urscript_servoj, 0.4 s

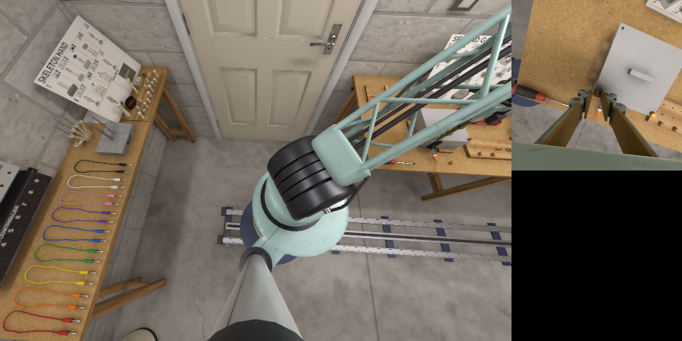R joints 111 48 105 0 27 104, -240 -715 920, 0 0 -100, -57 -82 0, 24. Torso joints 224. Base. Head -45 69. Camera 20 170 1627, 26 -26 -93, -71 -71 0
servoj([1.9310, 0.8312, 1.8404, -0.0030, 0.4677, 1.8226])
rq_move(220)
set_torso([0.224])
set_base([0.000, 0.000, 0.0000])
set_head([-0.7868, 1.1987])

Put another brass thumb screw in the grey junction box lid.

servoj([1.9718, 0.7785, 1.8889, 0.1967, 0.4168, 1.6481])
rq_move(199)
set_base([0.000, 0.000, -0.0003])
